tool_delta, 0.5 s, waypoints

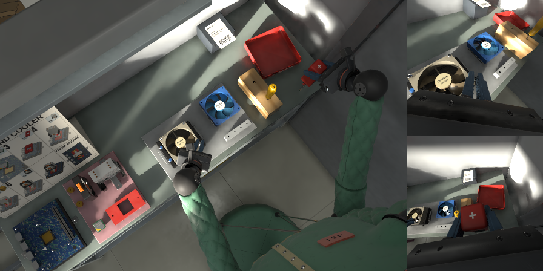R 357 1023 461, -50 67 55, 74 1 67, 42. L -9 1225 255, 19 65 74, 97 0 -25, 8. Base. Camera 2135, 0 97 23, 100 0 0

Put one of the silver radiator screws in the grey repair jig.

R500500499500500500490 L592592628500500500493 B500500500
